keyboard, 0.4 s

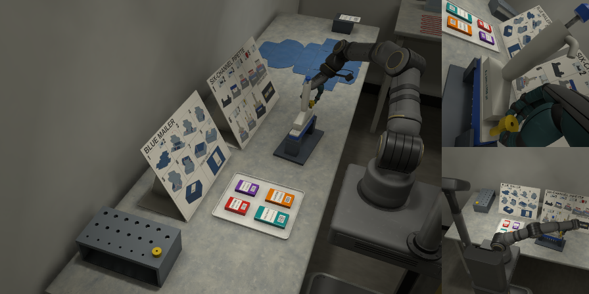R 354 838 1310, 1 100 0, -95 1 -30, 17, tips 12 24 104, 20 54 105, 5 53 105. Base. Camera 991, 1 63 78, 100 -2 0

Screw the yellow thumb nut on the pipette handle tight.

> d1 e47 x15 thumb 1 4 -2 index 0 -2 -1 middle 0 -1 -1
